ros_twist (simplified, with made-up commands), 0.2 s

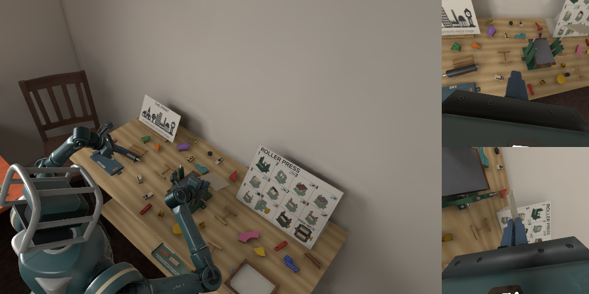R 587 -87 232, 89 6 -46, 46 3 89, 4. L 451 274 278, 66 -25 -71, -36 -93 0, 0. Base. Camera -66 -662 1298, 57 44 -69, 65 -76 5

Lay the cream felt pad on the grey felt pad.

right_twist: {linear: {x: 0.022, y: 0.236, z: -0.016}, angular: {x: 0.00, y: 0.02, z: -0.10}}
right_gripper: {position: 0.000}
left_twist: {linear: {x: 0.000, y: 0.000, z: 0.000}, angular: {x: 0.00, y: 0.00, z: 0.00}}
left_gripper: {position: 0.000}
cmd_vel: {linear: {x: 0.000, y: 0.000}, angular: {z: 0.00}}
